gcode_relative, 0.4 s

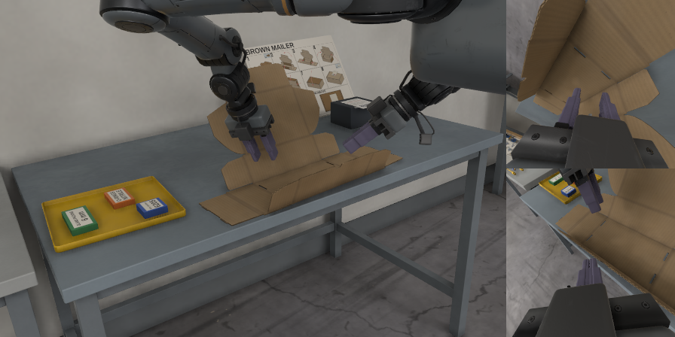R 350 -13 910, 50 60 -63, 77 -64 1, 0. L 504 116 880, 6 -40 -91, 83 52 -18, 35. Base. Camera -378 683 1264, 79 -48 -37, -54 -84 -6

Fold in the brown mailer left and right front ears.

T1 G91 G1 X2.8 Y-40.8 Z-1.2 A-7.6 B-1.2 C5.8 S35.8
T2 G91 G1 X-8.3 Y20.6 Z8.9 A6.1 B10.5 C30.9 S35.3
